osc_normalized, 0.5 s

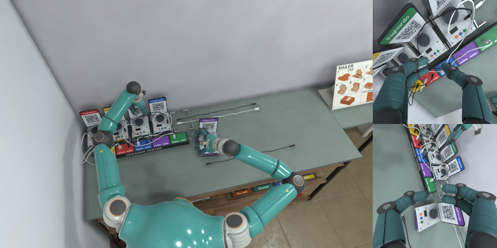R 495 -28 272, 45 71 -55, 77 1 64, 25, tips 0 -21 129, 12 20 131, -12 20 131. L 658 316 221, 10 5 -99, -34 -94 -9, 25, tips 0 21 146, 12 -21 147, -12 -20 147. Base. Camera -227 -99 1388, 59 10 -80, 15 -99 -1

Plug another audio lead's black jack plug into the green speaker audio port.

[0.002, -0.001, 0.066, 0.000, 0.000, 0.000, 0.60, 0.000, 0.000, 0.000, 0.000, 0.000, 0.000, 0.000, 0.000, 0.000, -0.135, -0.202, 0.295, -0.472, -0.031, 0.283, 0.61, 0.000, 0.000, 0.000, 0.000, 0.000, 0.000, 0.000, 0.000, 0.000, 0.000, 0.000, 0.000]
